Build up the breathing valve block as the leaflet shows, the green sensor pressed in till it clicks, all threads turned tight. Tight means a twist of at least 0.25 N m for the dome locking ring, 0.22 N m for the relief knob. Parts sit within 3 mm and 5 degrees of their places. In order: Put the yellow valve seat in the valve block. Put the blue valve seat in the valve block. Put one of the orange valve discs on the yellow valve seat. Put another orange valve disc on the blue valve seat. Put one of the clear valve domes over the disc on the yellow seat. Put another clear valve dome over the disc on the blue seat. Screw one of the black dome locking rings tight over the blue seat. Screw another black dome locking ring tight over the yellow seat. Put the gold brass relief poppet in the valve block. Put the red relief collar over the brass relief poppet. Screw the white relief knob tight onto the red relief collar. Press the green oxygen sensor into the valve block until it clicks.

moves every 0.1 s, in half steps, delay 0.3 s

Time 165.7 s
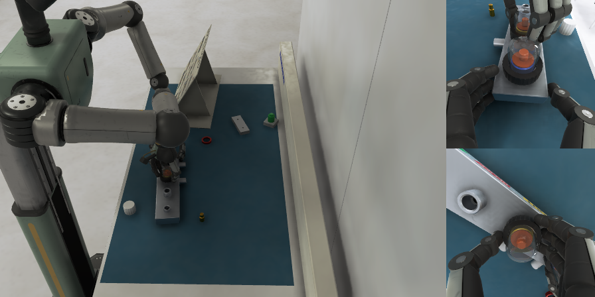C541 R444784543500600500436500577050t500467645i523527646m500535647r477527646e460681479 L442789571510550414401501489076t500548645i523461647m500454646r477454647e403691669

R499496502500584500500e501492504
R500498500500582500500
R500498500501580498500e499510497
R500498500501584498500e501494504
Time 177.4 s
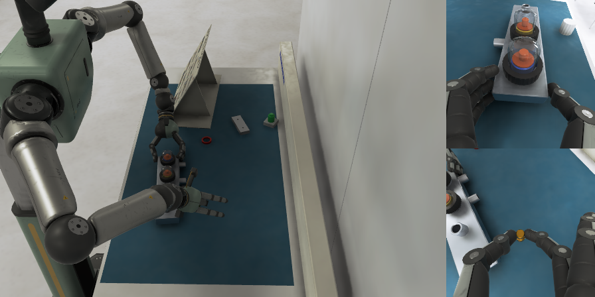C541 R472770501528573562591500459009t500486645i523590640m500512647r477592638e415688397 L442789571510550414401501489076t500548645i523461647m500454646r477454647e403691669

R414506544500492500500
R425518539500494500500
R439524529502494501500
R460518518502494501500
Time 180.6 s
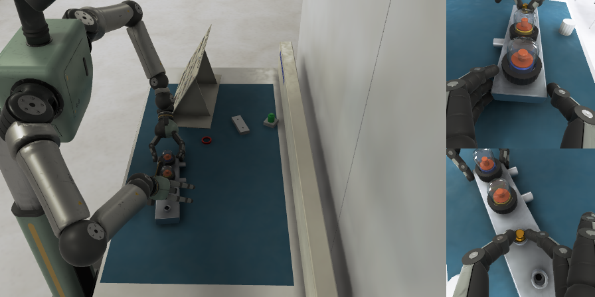C541 R445781521521573565595500469012t500484645i523588640m500513647r477592638e418699403 L442789571509550414401500489079t500548645i523461647m500452646r477452647e403691669

R496450499503500499500t500493499i500506496 L498448499504500501500t500508500i500486500m500493500
R496438499505500498500t500497500i500510492m500504500 L501428498508500501500m500496500r500496500
R496454499i500505496r500504497 L501408498516500502500
R496480499503500499500i500506495r500504497 L499396497525500502500
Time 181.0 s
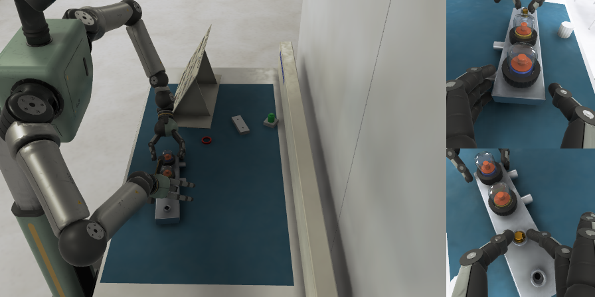C541 R445778521521573565595500469019t500480645i523589640m500517647r477593637e418698403 L442786571509550414401500489087t500552645i523454647m500448646r477448647e402689670

Ri500506495r500504497 L499396497527502503500
R499498497r500504496 L499410497525502502500
Rr500504496 L501444498516500502500
L501476498510500501500
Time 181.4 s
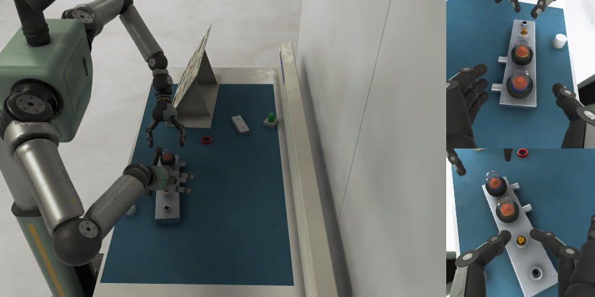C541 R445769521522571567595500469027t500477645i523598633m500521647r477597634e417694400 L442767571509560420401500489095t500557645i523445647m500444646r477443647e394678674

hold
L498498499
hold
hold
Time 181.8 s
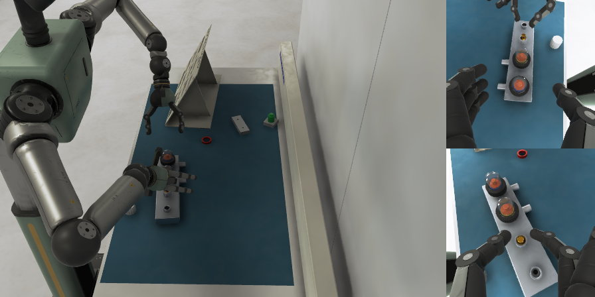C541 R445768521522571567595500469027t500477645i523602630m500521647r477598633e417694400 L442755571508570429401500489096t500558645i523444647m500444646r477443647e391674675

hold
hold
B496498500
B486493500
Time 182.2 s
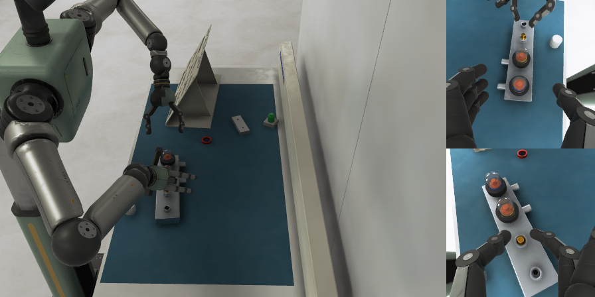C541 R445768521522571567595500469027t500477645i523602630m500521647r477598634e417694400 L442755571507571430401500489096t500558645i523444647m500444646r477443647e391674675

B471486500
B459480500
B453477500
B456478500
B464482501
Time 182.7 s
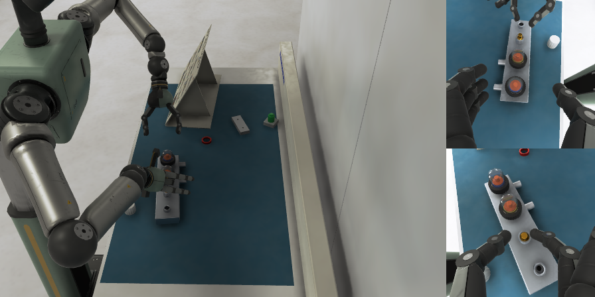C541 R441769519521571567595500469027t500477645i523602630m500521647r477598634e411694397 L438755569507570429401499489096t500558645i523444647m500444646r477443647e385674672

B478489501
hold
hold
hold
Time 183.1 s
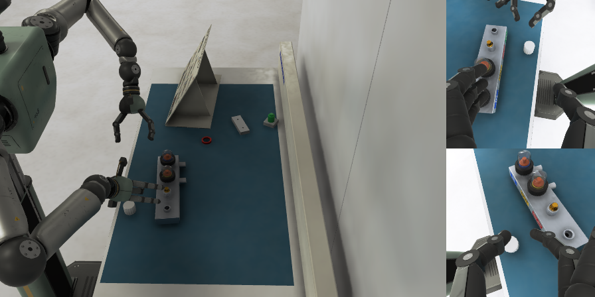C541 R418768508522571567595499469027t500477645i523602630m500521647r477598634e392694388 L414754559508571430401501489096t500558645i523444647m500444646r477443647e366674663

hold
hold
hold
hold
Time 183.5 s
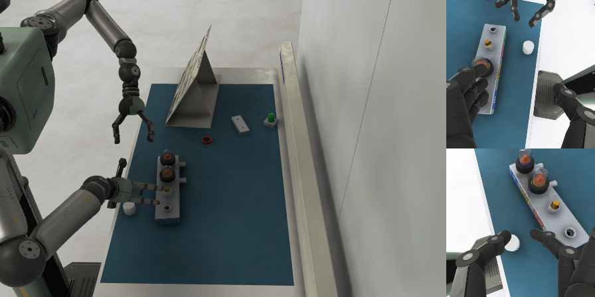C541 R420769509521571567595500469027t500477645i523602630m500521647r477598634e391694388 L417755560507570429401499489096t500558645i523444647m500444646r477443647e365674663

hold
hold
hold
Li500499500
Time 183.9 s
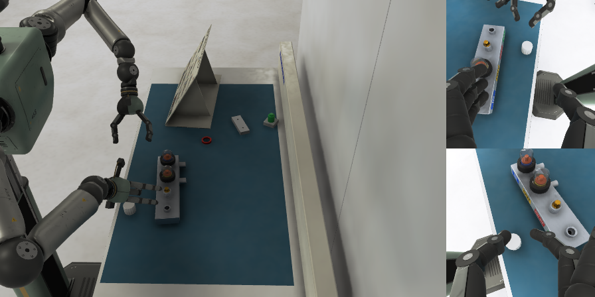C541 R418768508522571567595500469027t500477645i523602630m500521647r477598634e390694388 L414754559508571430401500489096t500558645i523444647m500444646r477443647e364674663

Lt500504501i500489499m500496501r500492499
Lt500510501i500473495m500490501r500475495
Lt500512501i500468491m500486501r500463489
Lt500511500i500471488m500487500r500465485
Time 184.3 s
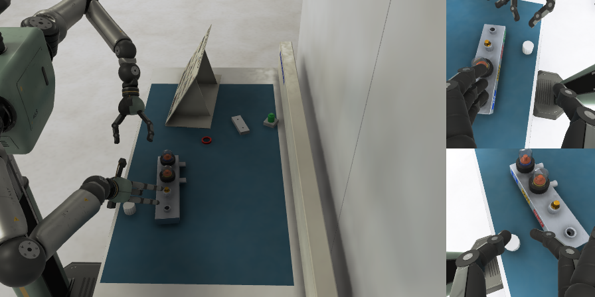C541 R419769508522571567595500469027t500477645i523602630m500521647r477598634e390694388 L415755559508570429401500489096t500558645i523444647m500444646r477443647e364674663

Lt500510498i500481489m500492499r500478487
Lr500490492
Lt500504499i500493494
Li500495496
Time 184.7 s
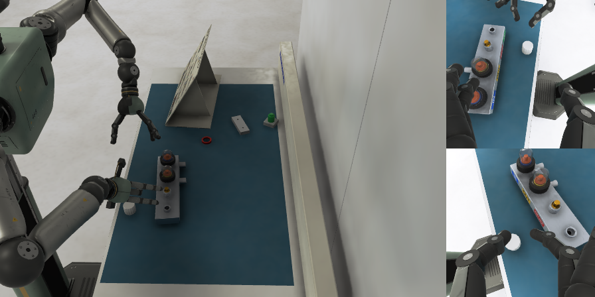C541 R418769508522571567595500469027t500477645i523602630m500521647r477598634e390694388 L415755559508571430401500489123t500569646i523411639m500429647r477407637e364674662

R498496495 L499500502t500497500i500496497m500503500
R502490488500504500500 L510502508504502499500t500493500m500506500
R509480476500508500500 L526506518510504497500t500490500m500509500
R519468454497514501500 L545514533517506495500t500489500m500510500
